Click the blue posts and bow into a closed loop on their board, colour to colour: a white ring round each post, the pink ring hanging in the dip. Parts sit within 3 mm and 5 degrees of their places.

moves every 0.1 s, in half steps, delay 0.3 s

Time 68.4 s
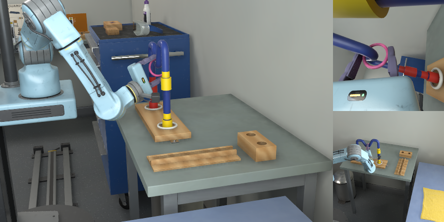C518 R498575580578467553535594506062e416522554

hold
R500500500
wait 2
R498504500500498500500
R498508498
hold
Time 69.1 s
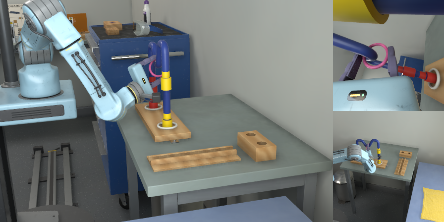C518 R499575580578467554536593505062e416523554

R500502500
hold
hold
R500502500500500500510
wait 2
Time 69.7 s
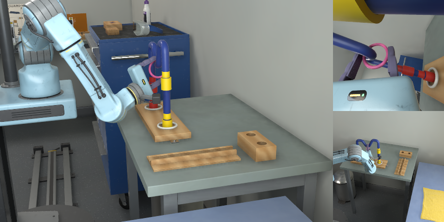C518 R498576580577467554536593505062e416524553

hold
hold
R502504500
R502506500
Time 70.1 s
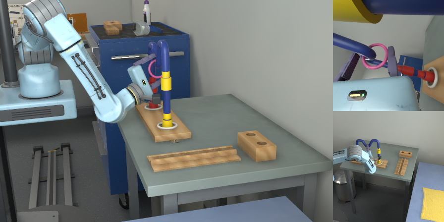C518 R498577580577467554536593505072e416524553

hold
hold
hold
R486506490
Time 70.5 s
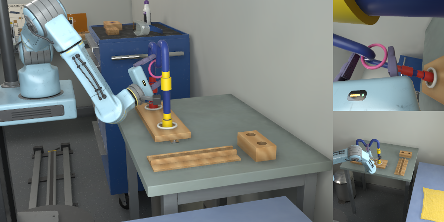C518 R499577580577467554536593505072e417525553

R471512479
R463514473
R461512471
R455506460
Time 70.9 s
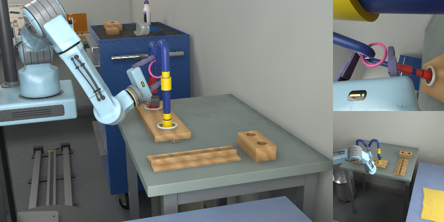C518 R495579578577467554536593505072e414525552

R450502450
R446496444
R446492440
R456492450
